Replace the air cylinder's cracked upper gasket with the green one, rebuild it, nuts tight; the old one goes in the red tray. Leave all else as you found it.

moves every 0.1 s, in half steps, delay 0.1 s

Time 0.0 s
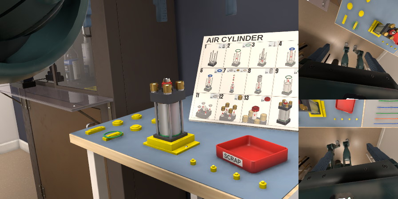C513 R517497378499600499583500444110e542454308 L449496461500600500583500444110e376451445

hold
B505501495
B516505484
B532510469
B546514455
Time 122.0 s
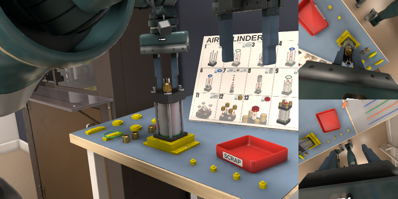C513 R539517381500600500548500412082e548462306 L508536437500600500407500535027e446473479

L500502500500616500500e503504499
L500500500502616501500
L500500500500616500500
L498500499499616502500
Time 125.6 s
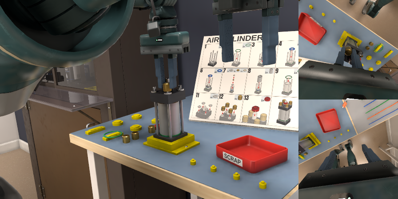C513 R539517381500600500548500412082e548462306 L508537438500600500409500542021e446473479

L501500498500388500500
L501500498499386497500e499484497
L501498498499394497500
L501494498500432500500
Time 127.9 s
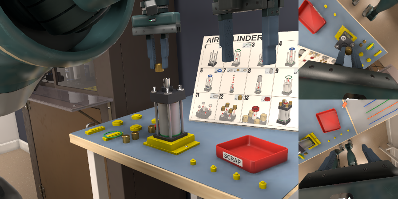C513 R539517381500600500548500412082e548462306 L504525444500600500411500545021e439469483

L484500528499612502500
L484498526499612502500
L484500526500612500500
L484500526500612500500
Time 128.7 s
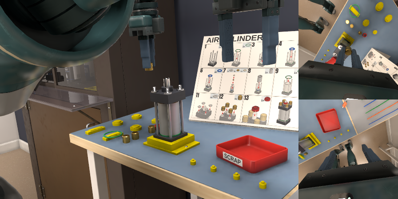C513 R539517381500600500548500412082e548461306 L498525455500600500548500588021e430474488

L484506526499612502500
L484510526500612500500
L484516526500612500500
L484524526500612500500
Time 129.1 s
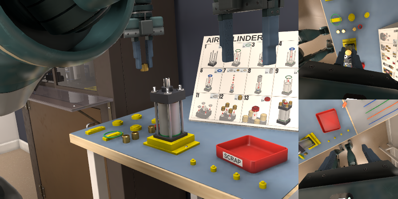C513 R539517381500600500548500412082e548461306 L495527461500600500596500527021e425477490

L484534526499610502500e477514507
L487556525502606501500
L488578523502596501500
L491602516500566500500
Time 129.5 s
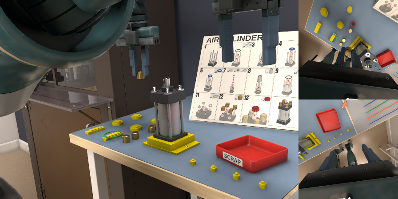C513 R539517381500600500548500412082e548462306 L492534466500600500587500451021e421481492

L494618508500534500500
L498624504500512500500
L500618500
L500600500
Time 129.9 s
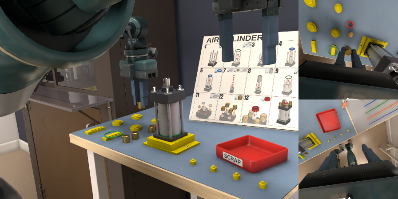C513 R539517381500600500548500412082e548462306 L490557468500600500568500426021e419492492

L500578500
L500550500
L500528500
L500512500
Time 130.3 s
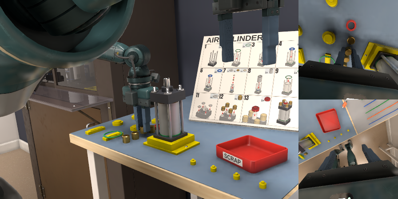C513 R539517381500600500548500412082e548462306 L490574468500600500568500426021e420500490

L500504500500502500510
L500504500500502500506
hold
hold
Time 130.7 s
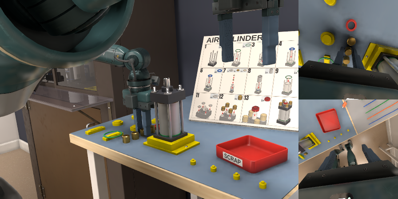C513 R539517381500600500548500412082e548462306 L490576468500600500567500426027e420501490

hold
hold
R494502513 L500486500
R488504527500498500500 L497472501
R478508551500494500500 L487452501500498500500
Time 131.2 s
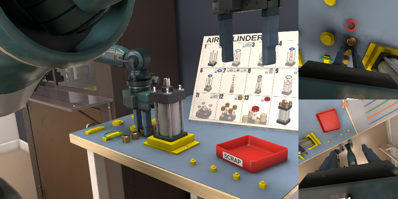C513 R538517382500600500548500412082e548461307 L490575468500600500567500426027e420501490

R467510571502492501500 L471440501
R459514589502490501500e507472599 L443444501
R455514598500490500500 L419464502500500500540
R451514603500490500500 L410490502500500500540
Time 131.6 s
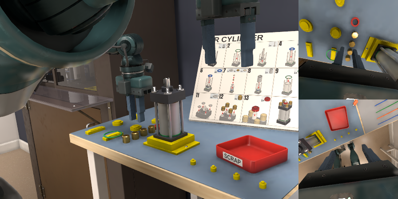C513 R532519395500600500552500415082e550457322 L484564468500600500568500426027e414495493

R451514603502488501500 L420508502499500502540
R453516602502488501500e482496612 L445520500499500502534e454496500
R453516602502488501500e473498611 L471522501
R453516602500488500500 L488514501
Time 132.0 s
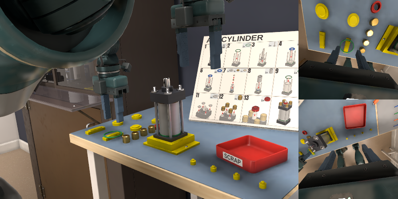C513 R522522416500600499559500419082e548455347 L468564469500600500568500426054e399494494

R454516600502490501500 L496506500
R457514593503490499500
R462512582503490499500
R474508560
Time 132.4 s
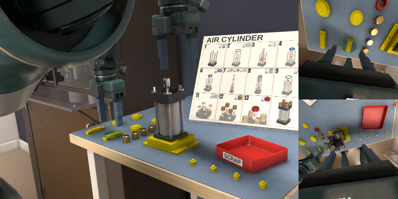C513 R513526436500600499565500424082e541457368 L467566469500600500568500426070e397494494

R483506538500496500500
R494502519
hold
hold
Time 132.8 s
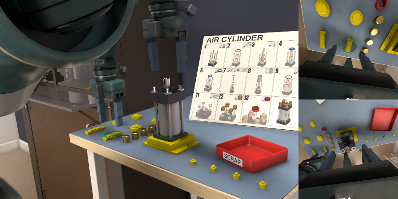C513 R508527446500600499567499426082e536460377 L467566469500600500568500426070e398494494

hold
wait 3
R498512499
R497526501
R495546502500498500500e499514508
